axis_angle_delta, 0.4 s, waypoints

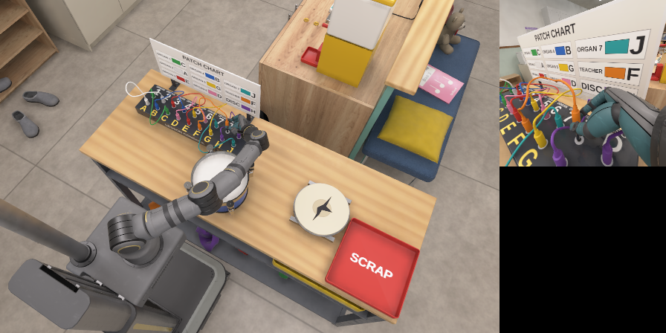R 631 -13 96, -19 75 -63, 97 26 2, 3, tips 14 28 105, 14 49 106, 6 38 53. Base. Camera -6 -469 1259, 39 22 -89, 48 -87 0

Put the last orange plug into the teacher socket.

position: 0.3 0.0 -1.3; rotation: 0.32 -0.95 0.04 0.9; gripper: 0.0; thumb: 0.0 1.4 -0.4; index: 0.2 -1.3 -0.5; middle: 0.0 0.0 0.0
base: 0.0 0.0 0.0
